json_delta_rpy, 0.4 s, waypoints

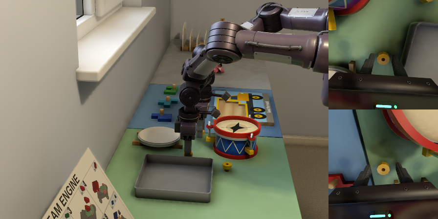R 552 -123 25, 0 0 -100, -21 98 0, 60. L 533 69 25, 0 0 -100, -28 96 0, 42. Base. Camera 56 1448 745, 35 -86 -36, -92 -38 1

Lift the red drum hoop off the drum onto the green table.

{"right": {"position": {"x": -3.0, "y": -14.8, "z": 37.7}, "rotation": {"roll": 0.0, "pitch": 0.0, "yaw": -21.5}}, "left": {"position": {"x": -17.4, "y": -9.2, "z": 44.1}, "rotation": {"roll": 0.0, "pitch": 0.0, "yaw": -6.0}}}
